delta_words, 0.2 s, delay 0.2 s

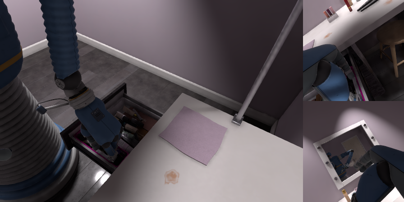R -305 384 154, 97 25 5, 15 -40 -90, 154, tips 26 -17 196, 37 167 199, 7 168 200, -22 168 194. L -154 705 423, -2 100 2, -83 -3 56, 32, tips 26 -35 198, 27 -116 199, 11 -71 101, -18 -68 90. Camera 775, 4 70 71, 100 -5 0

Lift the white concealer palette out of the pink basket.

R right 0 tipaway 0 L right 2 up 8 near 1 tipnear 2 tipright 3 close 16t501490498i501510498m500500500r500501500
